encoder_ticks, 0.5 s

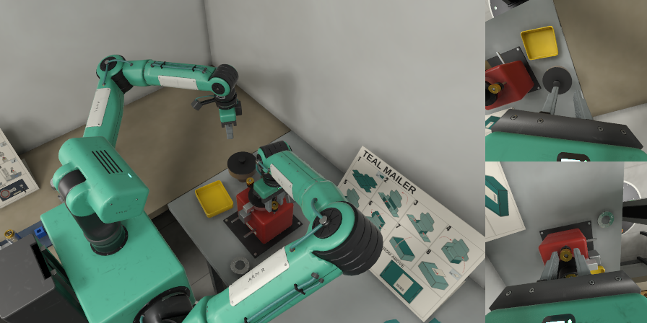R joints 131 17 -123 110 -56 64 165, 487 -34 179, 0 0 -100, -100 2 0, 31. L joints 109 52 -94 109 105 -96 -152, 536 257 222, 0 0 -100, 50 87 0, 31. Torso joints 589. Base. Camera 62 -536 1142, 36 55 -76, 80 -59 -5
3536,2243,653,3301,1409,2771,3920,31,3293,2643,976,3290,3238,952,313,31,589,0,0,2048

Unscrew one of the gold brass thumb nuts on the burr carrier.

3536,2243,653,3300,1409,2773,3921,0,3293,2643,976,3290,3238,952,313,31,589,0,0,2048
